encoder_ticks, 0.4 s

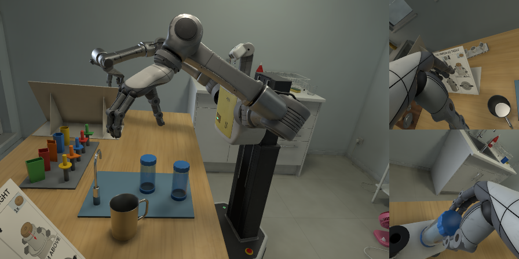R joints 111 57 -120 70 116 -109 162, 656 -458 172, 0 0 -100, -77 -63 0, 50, tips 13 17 134, 26 84 135, 7 84 135, -11 46 60. L joints 85 93 -52 93 81 -91 44, 608 569 365, 0 0 -100, -91 -42 0, 104, tips 9 10 133, 25 -112 135, 6 -113 135, -11 -113 131. Torso joints 625. Base. Camera 656 1139 601, -29 -88 -39, -96 27 10
3312,2692,682,2846,3368,806,3886,50,13,17,134,26,84,135,7,84,135,-11,46,60,3019,3108,1452,3105,2970,1012,2549,104,9,10,133,25,-112,135,6,-113,135,-11,-113,131,625,0,0,2048

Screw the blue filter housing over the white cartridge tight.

3315,2696,682,2857,3355,810,3871,54,13,15,133,26,86,135,7,86,135,-11,46,60,3019,3108,1452,3105,2970,1012,2549,104,9,10,133,25,-112,135,6,-113,135,-11,-113,131,625,0,0,2048
